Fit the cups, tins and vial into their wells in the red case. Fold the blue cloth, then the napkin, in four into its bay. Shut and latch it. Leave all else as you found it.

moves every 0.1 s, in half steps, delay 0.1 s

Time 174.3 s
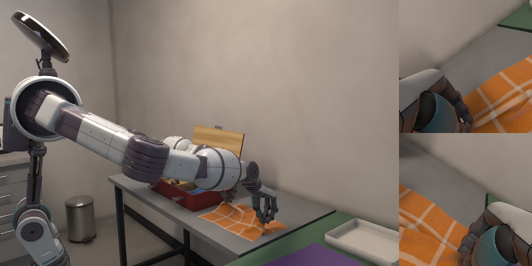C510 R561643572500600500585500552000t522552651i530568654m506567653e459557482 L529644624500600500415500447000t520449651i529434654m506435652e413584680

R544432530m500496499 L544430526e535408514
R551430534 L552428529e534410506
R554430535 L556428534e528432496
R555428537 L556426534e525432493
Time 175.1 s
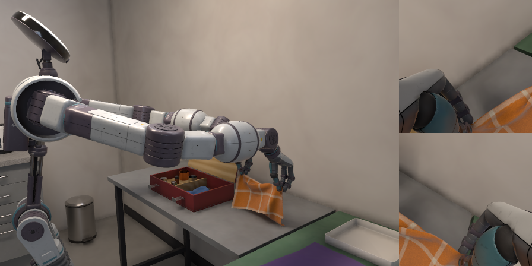C510 R581614585499600501585500553000t522552651i529568654m506566653e471550500 L549615637499600500415500447000t520449651i529434654m506435652e425552679

hold
hold
L500498500
R500500500
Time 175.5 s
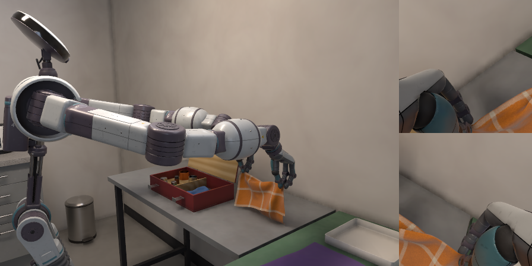C510 R582613585500600500585500553000t522552651i529568654m506566653e471550500 L550614637500600500415500447000t520449651i529434654m506435652e425552680

hold
hold
hold
hold
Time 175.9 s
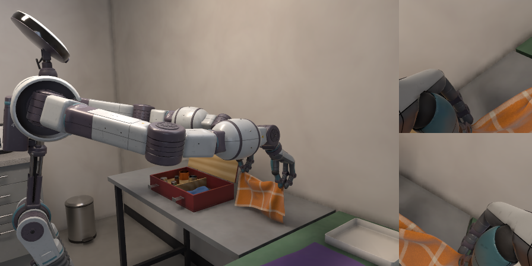C510 R582613585500600500585500553000t522552651i529568654m506566653e471550500 L550614637500600500415500447000t520449651i529434654m506435652e425552680

hold
hold
hold
hold
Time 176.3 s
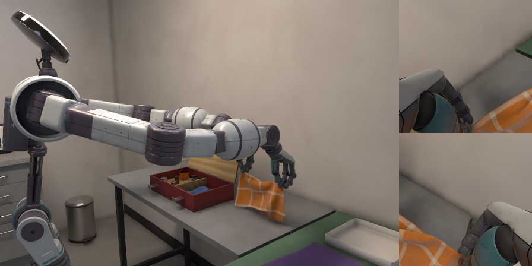C510 R582613585500600500585500553000t522552651i529568654m506566653e471550500 L550614637500600500415500447000t520449651i529434654m506435652e425552680

hold
R488518492 L486520492
R474538482 L474538482
R462554474 L463554476
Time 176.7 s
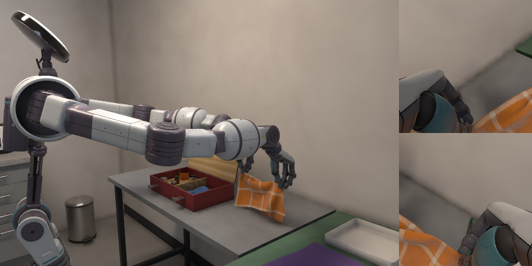C510 R581614585500600500585500553000t522552651i529568654m506566653e470550499 L549615637500600500415500447000t520449651i529434654m506435652e425552680

R458554473 L458554473
R454556468 L454556470e484530515
R450558470 L452558469e485528512
R452554469 L453554471
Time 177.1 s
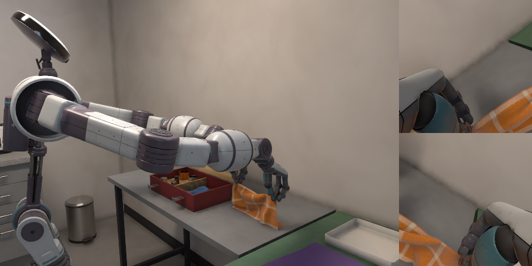C510 R572626579500600500585500552000t522552651i529568654m506566653e465554490 L540627631500600500415500447000t520449651i529434654m506435652e422560683

R452556469 L452556469
R453556471e475502462 L452556469
R452554469e476500464 L453556471500500500500
R453548471e475502467 L455550472
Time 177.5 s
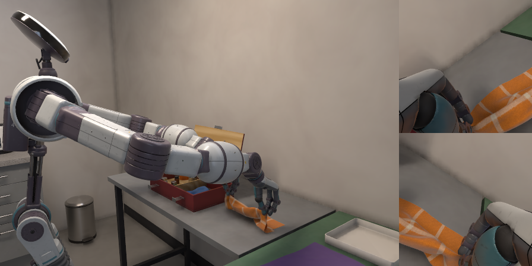C510 R560640571500600500585500552000t522552651i529568654m506566653e458555480 L528641624500600500415500447000t520449651i529434654m506435652e417570685

R455544472e476502471 L458542473
R460538474e479500474 L460538473
R464534477e480500476 L463534476
R467526480e483498479 L469526480
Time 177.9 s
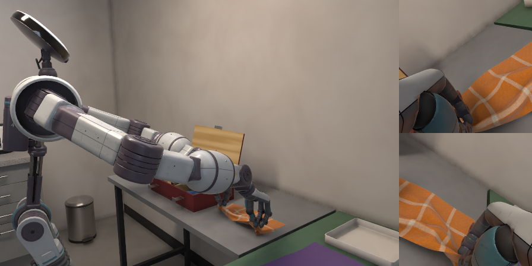C510 R551649566500600500585500553000t522552651i529568654m506566653e453556474 L519649618501600500415501447000t520449651i529434654m506435652e415575686

R474516482 L475518484
R484512491 L483512489
R494506496
hold
